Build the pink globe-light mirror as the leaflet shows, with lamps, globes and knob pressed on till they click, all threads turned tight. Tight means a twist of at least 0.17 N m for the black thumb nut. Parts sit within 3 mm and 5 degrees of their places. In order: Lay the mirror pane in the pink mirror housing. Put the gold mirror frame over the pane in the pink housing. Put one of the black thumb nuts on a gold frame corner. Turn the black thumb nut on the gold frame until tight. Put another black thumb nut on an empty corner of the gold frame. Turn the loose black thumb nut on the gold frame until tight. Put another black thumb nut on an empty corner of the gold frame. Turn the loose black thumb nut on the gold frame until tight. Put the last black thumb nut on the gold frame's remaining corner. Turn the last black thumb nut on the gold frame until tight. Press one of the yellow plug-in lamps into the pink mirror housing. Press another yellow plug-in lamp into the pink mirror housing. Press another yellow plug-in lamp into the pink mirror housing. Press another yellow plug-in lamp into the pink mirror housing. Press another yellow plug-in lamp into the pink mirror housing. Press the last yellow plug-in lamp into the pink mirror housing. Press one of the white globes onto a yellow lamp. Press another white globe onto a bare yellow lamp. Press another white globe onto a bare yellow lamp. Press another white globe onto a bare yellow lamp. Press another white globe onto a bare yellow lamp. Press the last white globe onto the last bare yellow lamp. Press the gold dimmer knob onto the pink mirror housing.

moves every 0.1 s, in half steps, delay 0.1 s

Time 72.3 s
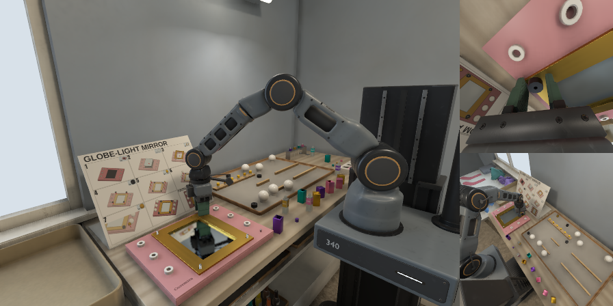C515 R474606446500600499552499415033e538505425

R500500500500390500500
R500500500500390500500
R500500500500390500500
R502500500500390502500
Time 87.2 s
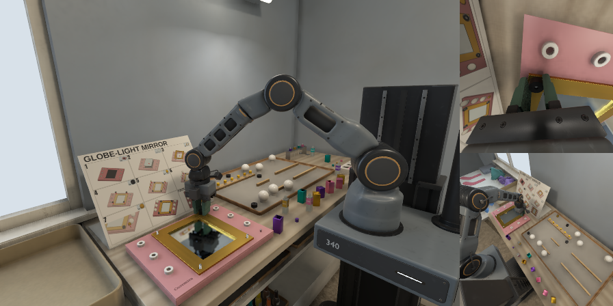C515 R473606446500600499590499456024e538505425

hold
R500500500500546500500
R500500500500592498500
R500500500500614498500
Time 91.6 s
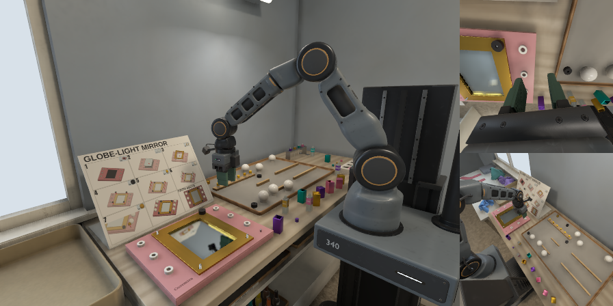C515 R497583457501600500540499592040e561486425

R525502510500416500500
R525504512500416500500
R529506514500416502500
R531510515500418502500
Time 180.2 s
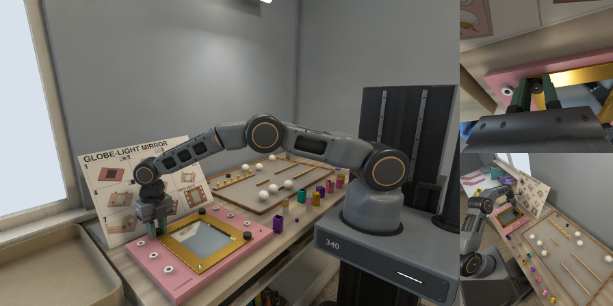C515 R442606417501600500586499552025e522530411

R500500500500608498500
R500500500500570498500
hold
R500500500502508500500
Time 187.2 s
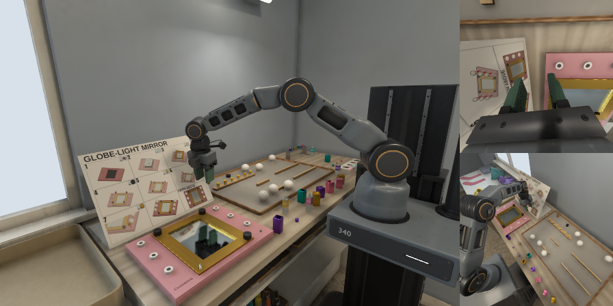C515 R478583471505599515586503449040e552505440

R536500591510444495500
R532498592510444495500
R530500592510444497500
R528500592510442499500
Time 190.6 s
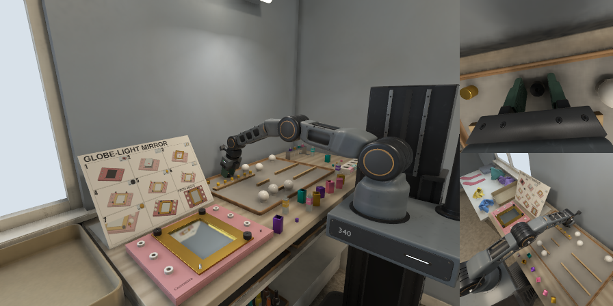C515 R495611554474592528572500569040e560539479

hold
hold
R500506500498500500477
hold
hold
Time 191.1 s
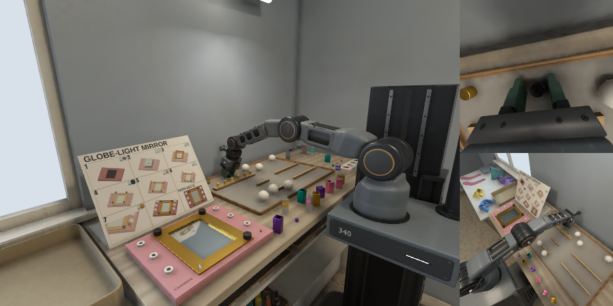C515 R495611554474593528572500569040e560540479

hold
hold
hold
hold
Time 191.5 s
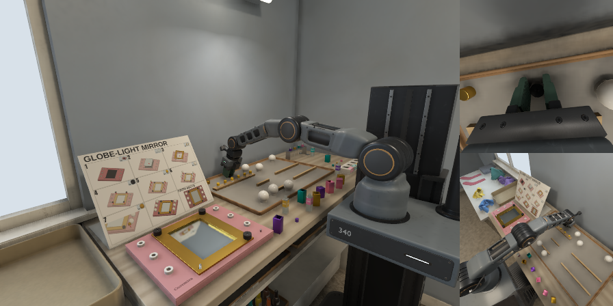C515 R495611554474593528572500569024e561540479

hold
R498492498
R498466498
R500432498
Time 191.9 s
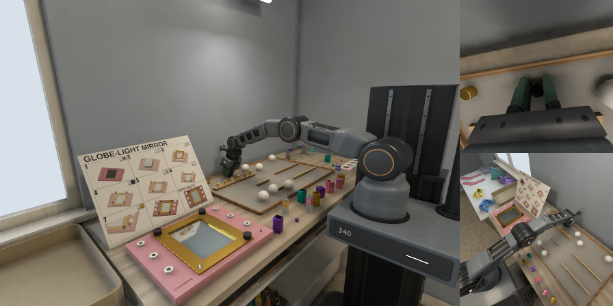C515 R495610554474593527572500569024e560540479

R502406498
R499396486500496500500
R495400466500488500500
R493420438500478500500
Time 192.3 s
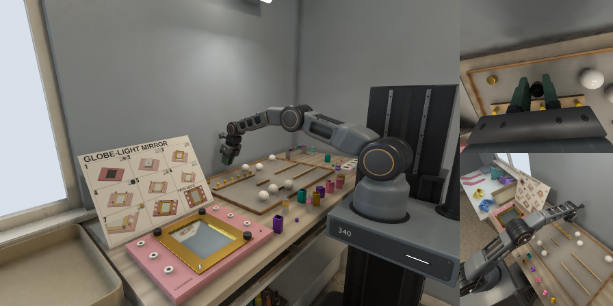C515 R494589551473592526570500572024e563525475

R490452413500470500500
R489480395500464500500
R488494389500462500500
R490498388500462500500
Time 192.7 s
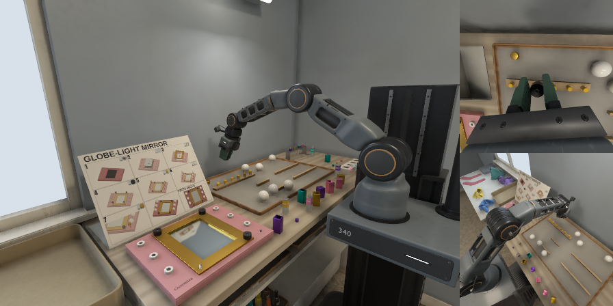C515 R492582531467592520551500586024e565508465

R490500388500462500500
R488500389498462500500
R488500391498462498500
R488500391500462498500
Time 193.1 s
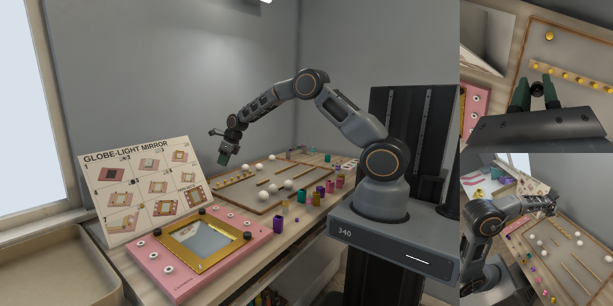C515 R490582510463592511529500596024e567500457

R490500388500462500500
R490500388498462500500
R490500390498462500500
R488500389500460500500
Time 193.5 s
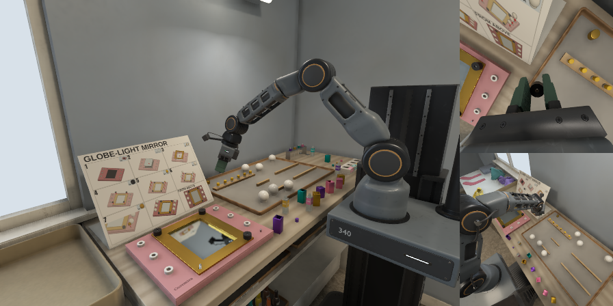C515 R487582484462593499498500600024e568493446

R490500388500462500500
R490500388498462500500
R490500390498462500500
R490500390500462500500
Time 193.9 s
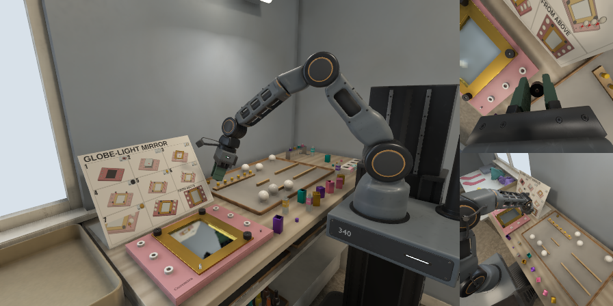C515 R486582464463593490474500597024e569490440

R492500388500462500500
R492500388500462500500
R492498390498462500500
R490500390498462500500
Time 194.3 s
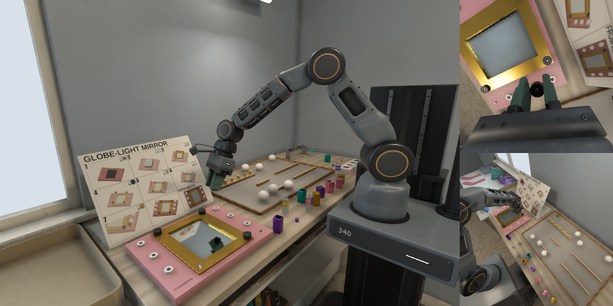C515 R484582441467593481449499586024e568489433

R490500390498462500500
R492500390500462500500
R492498390500462500500
R492502390500464500500
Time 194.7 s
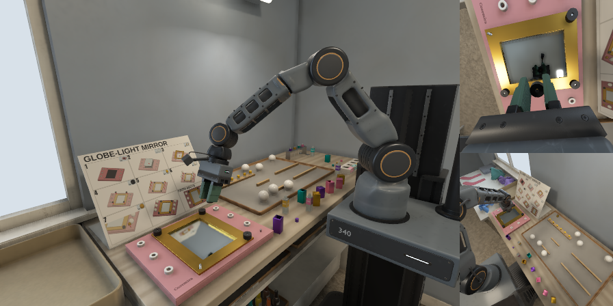C515 R482582418474593473427500569024e566490426

R492506390498466500500
R493514394498470500500
R493522400500476500500
R494534406500484500500
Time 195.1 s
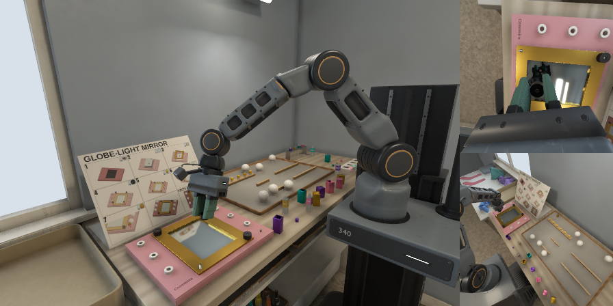C515 R480585393482593467413500548024e560494416

R493540414500490500500
R494540428
R495534446
R497522468
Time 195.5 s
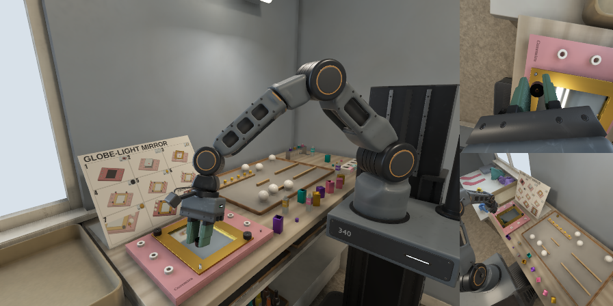C515 R478592379484593467410500544024e556498410

R499510486
hold
hold
hold
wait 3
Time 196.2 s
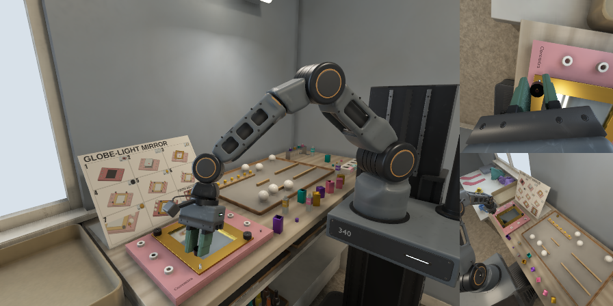C515 R478594376483593466410500545024e555500408

R500518502
R500536502
R498542502
R500534502
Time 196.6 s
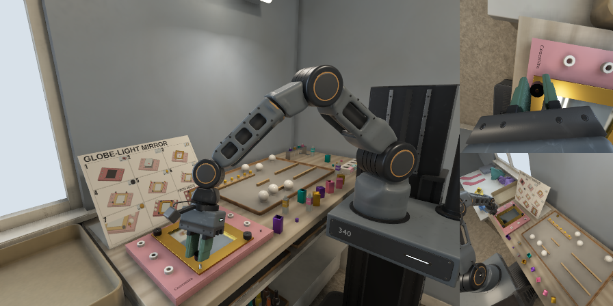C515 R478599376483593466410500545024e553502408

R500524502
R500520500
hold
hold
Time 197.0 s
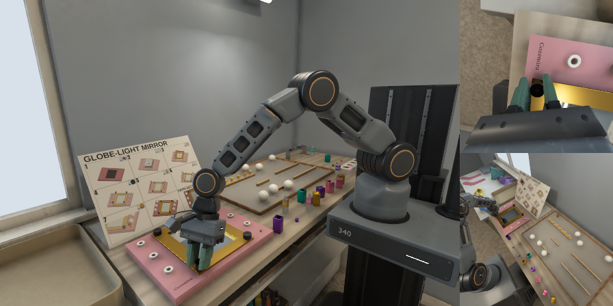C515 R478604376484593466410500545024e551505407

hold
R500500500500500500510
R500500500500500502509
hold
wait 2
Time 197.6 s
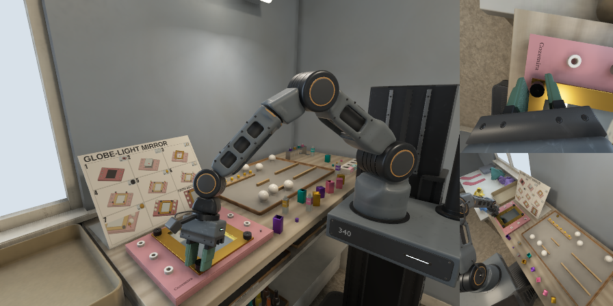C515 R478604376483593466410500544034e551505407

hold
R500500500502494500500
R500500502506486499500
R502502502512474499500
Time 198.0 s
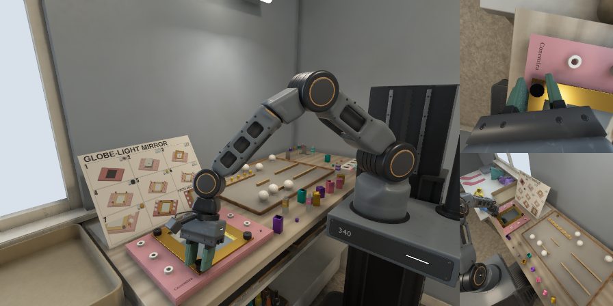C515 R478604376484593467409499542033e551505407

R504502502518462498500
R504504502522454498500
R502502504524450500500
R503502506524448500500
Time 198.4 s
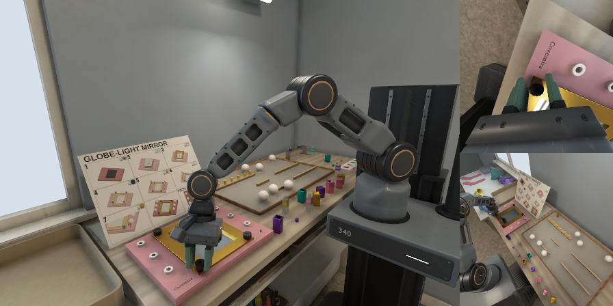C515 R479605377493597476401496515033e550507405

R503502506526448500500
R502502504524450500500
R502500504522456500500
R502502504518464498500
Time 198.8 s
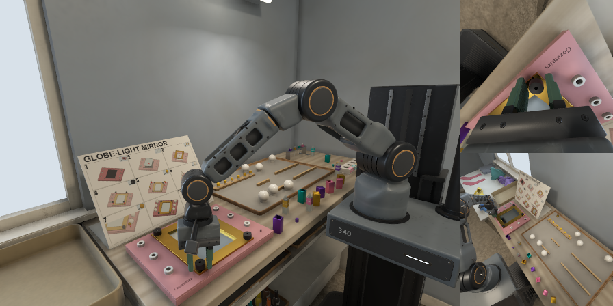C515 R479605378499600494403498474033e548510402

R500500502512474499500
R500500502506486499500
hold
hold
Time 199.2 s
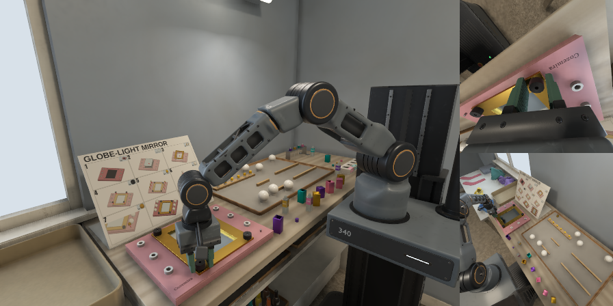C515 R479605379500600500407500462033e548511400

hold
R500500500500500500484
hold
hold
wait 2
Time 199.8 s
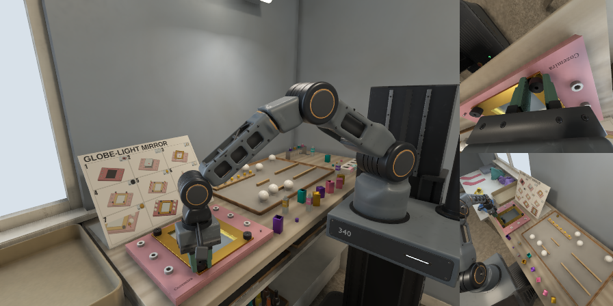C515 R479605379500600500407500462024e548511400

hold
R500500500500522500500
R502500500500564500500
R502500500502596500500
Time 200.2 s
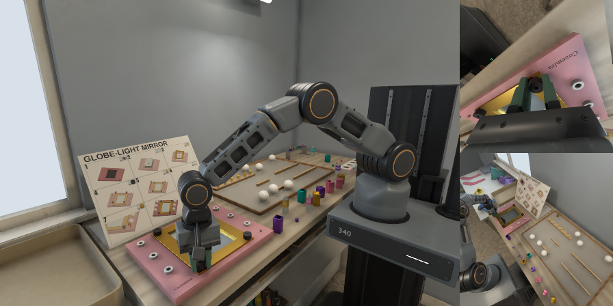C515 R479605379500600500404500473023e548511400

R502500500502606500500
R502500500500606498500
R502500500500608498500
R502500500500608498500
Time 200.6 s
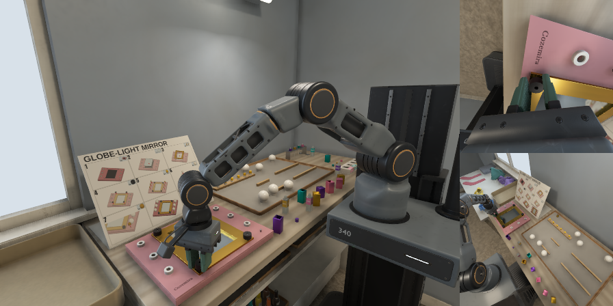C515 R479605379500600500416500554023e548511400

R502500500500608498500
R502500500500608498500
R502500500500608498500
R502500500500606498500
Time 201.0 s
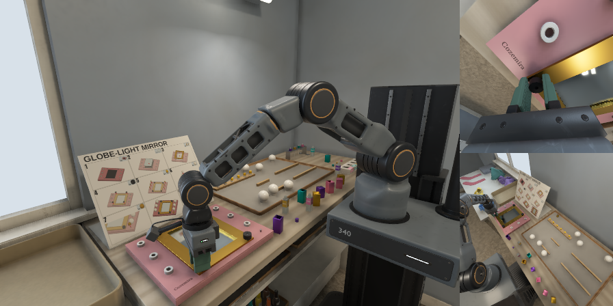C515 R479605379499600500468500595023e548511400

R502500500500606498500
R502500500500608498500
R502500500500608498500
R502500500500608498500
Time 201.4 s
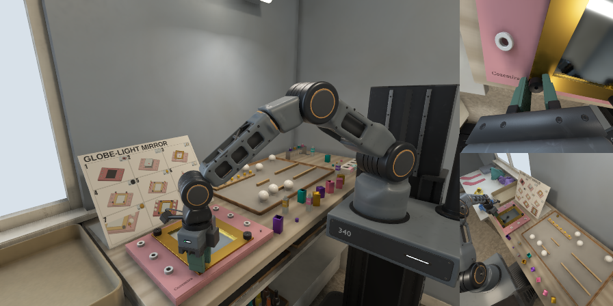C515 R479605379499600500543500590023e548511400

R502500500500608498500
R502500500500608498500
R502500500500606498500
R502500500500606498500
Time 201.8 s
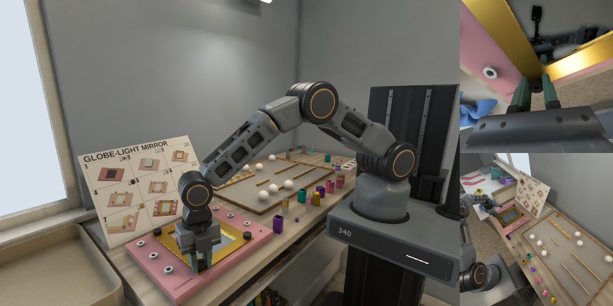C515 R479605379499600500597500526023e548511400

R502500500500608498500
R502500500500608498500
R502500500500608498500
R502500500498606498500
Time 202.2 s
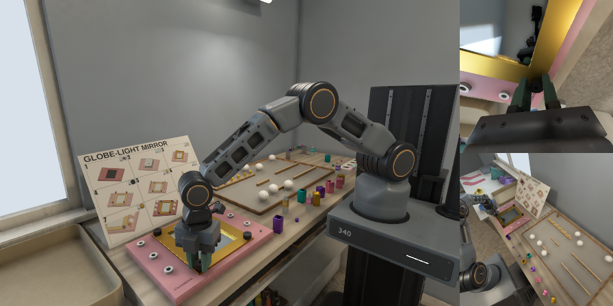C515 R479605379499600501592501460023e548511400

R502500500498606498500
R502500500500584498500
R502500500500544498500
hold
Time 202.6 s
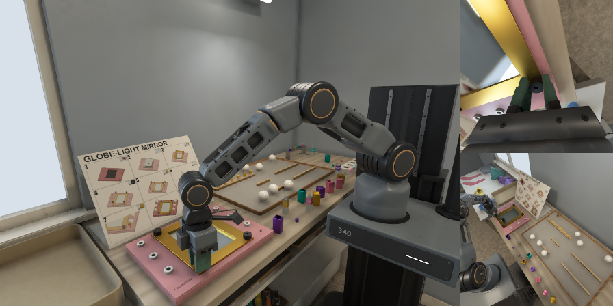C515 R479605379500600500549501413023e548511400

hold
R502500500500500500510
hold
hold
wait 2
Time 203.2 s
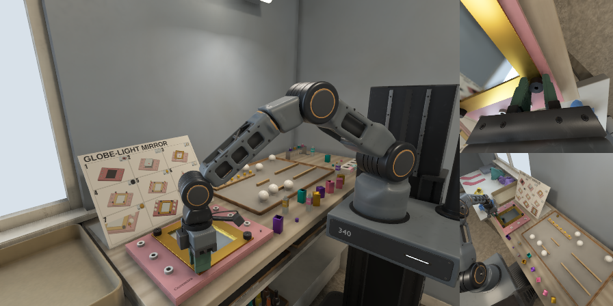C515 R479605379499600500546501411023e548511400

hold
R498500500500492500500
R498500500500456500500
R500500500500416500500
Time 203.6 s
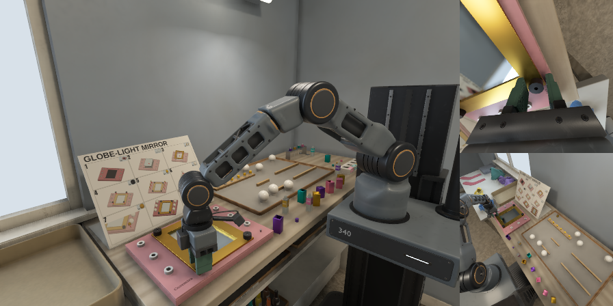C515 R479605379500600500551501414033e548511400

R500500500498394500500
R500500500498390500500
R500500500500390500500
R500500500500390500500
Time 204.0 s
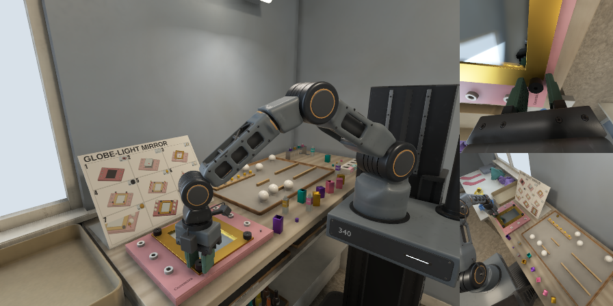C515 R479605379500600500592500462033e548511400

R500500500500390500500
R500500500500390502500
R500500500500390502500
R500498500500390500500
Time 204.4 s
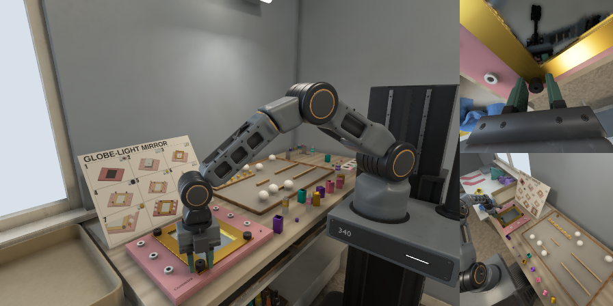C515 R479605378500600500588500547033e548511400

R500498500500390500500
R500500500498390500500
R500500500498390500500
R498500500500390500500
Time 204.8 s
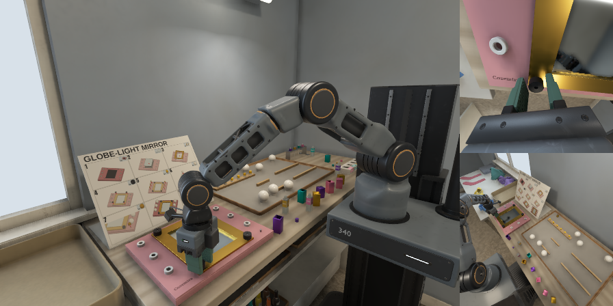C515 R479605378500600500528500596033e548511400

R500500500500388502500
R500500500500390502500
R500500500500390500500
R500500500500390500500
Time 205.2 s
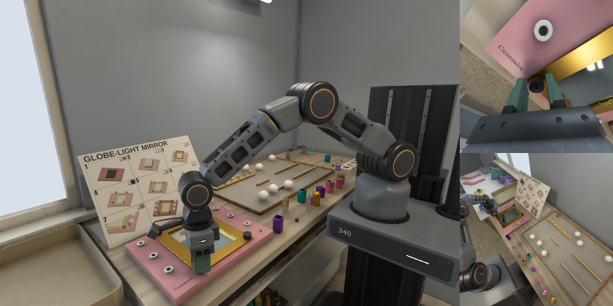C515 R479605379500600500460500592033e548511400

R500500500500390500500
R500500500500390502500
R500500500500390502500
R500500500500390500500
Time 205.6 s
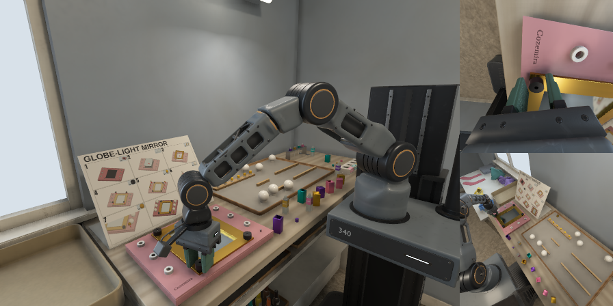C515 R479605379500600500407500536033e548511400

R500500500500390500500
R500500500500390500500
R500500500500390500500
R500500500498390500500
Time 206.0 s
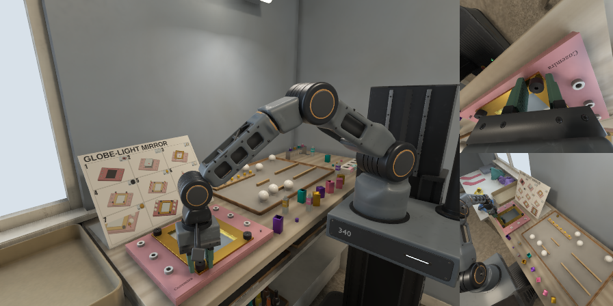C515 R479605379500600500409500460033e548511400

R500500500498390500500
R500500502500390502500
R500500500500390502500
R500500500500396500500
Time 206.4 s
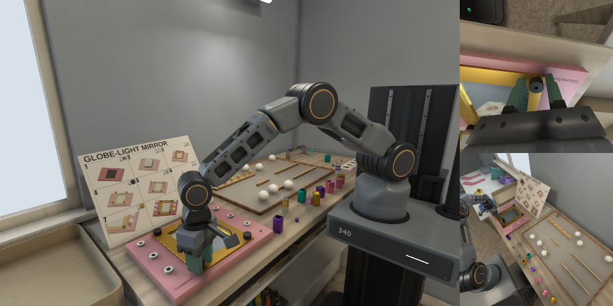C515 R479605379500600500474500403033e548511400

R500500500500434500500
R500500500500474500500
hold
hold
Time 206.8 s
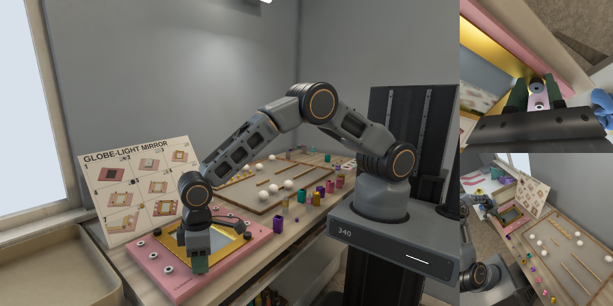C515 R479605379500600500514500401033e548511400

R500500500500502500484
hold
hold
hold
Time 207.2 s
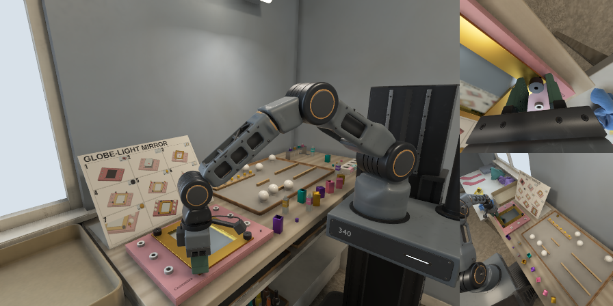C515 R479605378500600500513500401030e548511400

hold
hold
R500500500500506500500
R500500500500544500493
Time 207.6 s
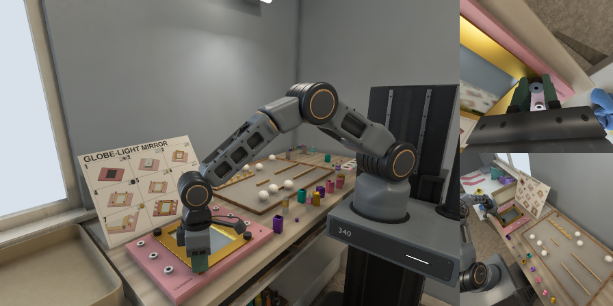C515 R479605379500600500511500401024e548511400

R500500500500584500504
R500500500500606500500
R500500500500608500500
R500500500500610500500
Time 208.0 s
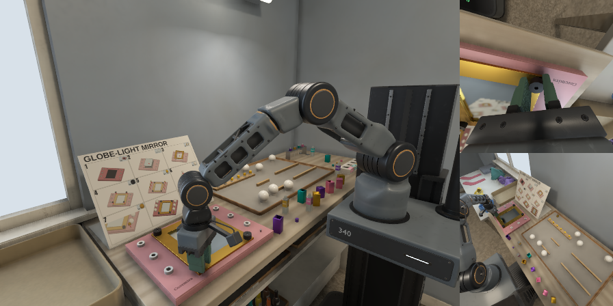C515 R479605379500600500455500411024e548511400

R500500500500610498500
R500500500500610498500
R500500500500610498500
R500500500502610500500
